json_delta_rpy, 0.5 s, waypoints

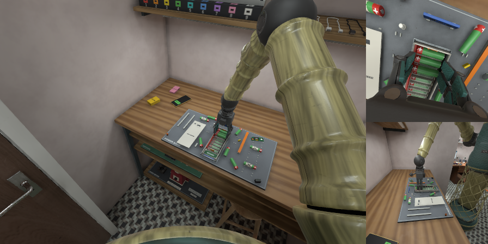R 809 -288 56, 0 0 -100, -57 -82 0, 64. Base. Camera 133 -7 796, 72 -5 -69, -7 -100 0

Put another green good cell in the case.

{"arm": {"position": {"x": -0.1, "y": 0.4, "z": -1.7}, "rotation": {"roll": -0.4, "pitch": 0.0, "yaw": 0.0}, "grip": 0.71}}
